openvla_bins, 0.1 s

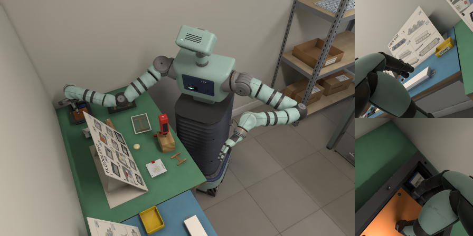R -623 -41 1659, 15 84 52, -39 -43 81, 30, tips 12 18 104, 18 60 105, 3 61 105. L 225 178 1258, -26 88 40, 58 -19 79, 81, tips 13 10 103, 18 -89 104, 3 -89 105. Base. Camera 1165, -4 -70 -71

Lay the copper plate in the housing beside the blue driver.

127 128 129 131 127 129 113 128 127 128 128 129 128 128 129 128 128 128 128 128 128 128 255 128 128 128 128 128 128 128 128 128 128 128 128
